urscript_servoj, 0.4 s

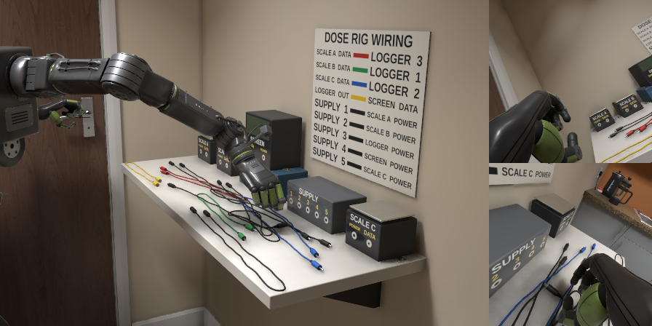R joints 75 116 -110 79 55 -56 120, 68 -824 49, 14 -18 -97, -64 -77 5, 10, tips 18 29 106, 17 65 108, 7 43 74, -10 40 66, -22 39 60. L joints 3 5 -23 125 50 -44 -26, 407 -64 169, 40 -71 -59, -42 43 -80, 9, tips 18 -30 106, 17 -65 108, 6 -43 74, -10 -40 66, -22 -39 60. Torso joints 458. Base. Camera -1178 -1131 504, 93 28 -25, 29 -96 1
servoj([1.3040, 2.0164, -1.9211, 1.3776, 0.9550, -0.9709, 2.1016]) # right
rq_move(228) # right
set_thumb([0.018, 0.029, 0.106]) # right
set_index([0.017, 0.065, 0.108]) # right
set_middle([0.007, 0.043, 0.074]) # right
set_ring([-0.010, 0.040, 0.066]) # right
set_little([-0.022, 0.039, 0.060]) # right
servoj([0.0590, 0.0921, -0.4017, 2.1869, 0.8774, -0.7618, -0.4527]) # left
rq_move(231) # left
set_thumb([0.018, -0.030, 0.106]) # left
set_index([0.017, -0.065, 0.108]) # left
set_middle([0.006, -0.043, 0.074]) # left
set_ring([-0.010, -0.040, 0.066]) # left
set_little([-0.022, -0.039, 0.060]) # left
set_torso([0.458])
set_base([0.000, 0.000, 0.0000])

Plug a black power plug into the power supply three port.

servoj([1.3211, 1.9112, -1.9528, 1.2327, 1.0365, -1.0337, 2.1443]) # right
set_index([0.017, 0.066, 0.108]) # right
set_middle([0.007, 0.043, 0.073]) # right
set_little([-0.021, 0.039, 0.059]) # right
servoj([0.0584, 0.0938, -0.4006, 2.1879, 0.8802, -0.7612, -0.4532]) # left
set_index([0.017, -0.065, 0.107]) # left
set_little([-0.021, -0.039, 0.059]) # left
set_base([0.000, 0.000, -0.0003])
